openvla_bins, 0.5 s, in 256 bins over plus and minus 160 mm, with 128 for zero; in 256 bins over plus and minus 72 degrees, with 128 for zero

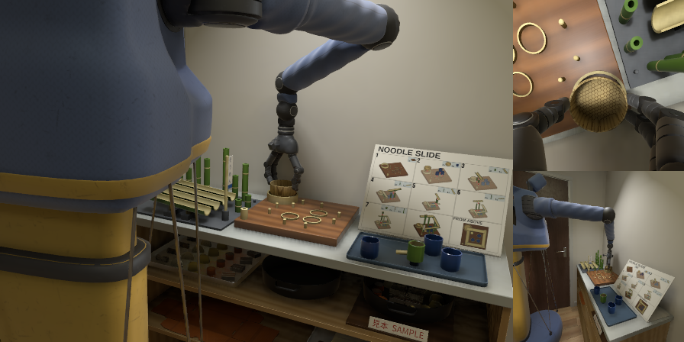R 99 39 1660, -3 97 23, -67 -19 72, 92, tips 0 -59 177, 15 55 178, -15 56 178. Base. Camera 1341, 3 -97 -24

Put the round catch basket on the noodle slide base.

127 144 132 128 128 128 129 128 128 128 128 128 128 128 128 128 128 128 128
